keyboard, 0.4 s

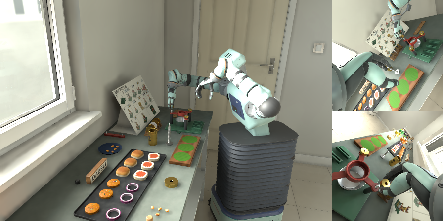R 42 596 1628, 0 100 0, -27 0 -96, 21, tips 13 22 105, 18 55 106, 4 55 105. L 209 442 1349, 0 100 0, 86 0 -51, 40, tips 13 -13 105, 18 -66 106, 3 -66 105. Base. Camera 1531, 0 36 93, 100 -1 0

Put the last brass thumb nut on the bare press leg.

R> f20 s1 k1 l1 x15
